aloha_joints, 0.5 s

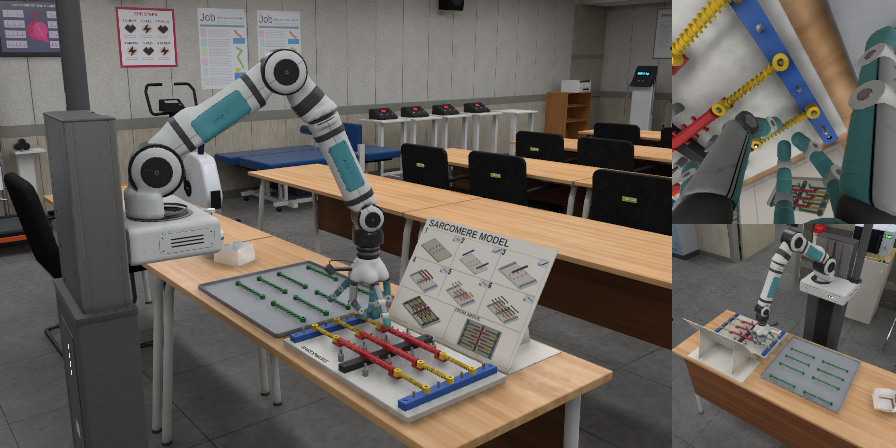R joints 15 48 107 0 24 -22, 540 -132 781, 1 0 -100, 99 12 1, 20, tips 0 -18 147, 112 -36 130, 10 15 146, -10 14 147, -112 -37 129. Torso joints 712. Base. Camera -332 -1441 1404, 50 83 -24, 86 -51 -1
[0.269, 0.845, 1.865, -0.005, 0.421, -0.380, 0.12, 0.000, -0.018, 0.147, 0.112, -0.036, 0.130, 0.010, 0.015, 0.146, -0.010, 0.014, 0.147, -0.112, -0.037, 0.129, 0.712, 0.000, 0.000, 0.000]

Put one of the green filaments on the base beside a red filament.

[0.100, 0.709, 2.078, -0.012, 0.346, -0.197, 0.12, 0.000, -0.018, 0.146, 0.112, -0.036, 0.130, 0.010, 0.015, 0.146, -0.010, 0.014, 0.146, -0.112, -0.036, 0.129, 0.712, 0.000, 0.000, 0.000]
